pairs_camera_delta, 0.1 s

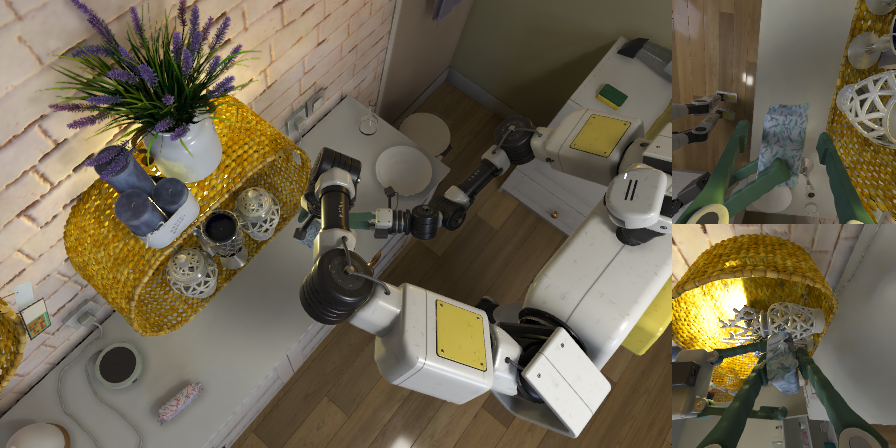R -9 -9 1315, -100 -2 9, 8 27 96, 34. L -44 18 1287, -7 41 91, -74 -63 23, 105. Camera 2285, 4 -39 -92

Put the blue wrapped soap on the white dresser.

R: position x=+8 y=+4 z=+33 rotation rx=-2.6 ry=+1.4 rz=+0.4 grip=-34 | L: position x=+0 y=-14 z=-33 rotation rx=-0.4 ry=-1.0 rz=+1.5 grip=-1
